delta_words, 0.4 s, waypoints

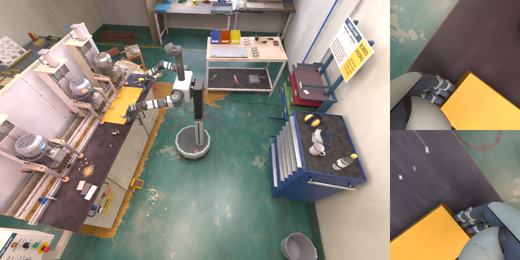R -761 1451 1681, -93 32 18, 31 95 -7, 81, tips 12 -10 103, 18 89 104, 3 91 104, -10 90 102. L -861 1453 1172, -93 33 17, -32 -94 7, 81, tips 13 11 103, 18 -90 104, 3 -92 105, -11 -90 102. Base. Camera 2351, -3 82 57, 100 4 0

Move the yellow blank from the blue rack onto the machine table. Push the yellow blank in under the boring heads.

R left 4 tipleft 1t500501500i500499501m500494502r500500500 L left 4 tipleft 1 close 5t500494501i500511502m500509501r500506500 B500500500
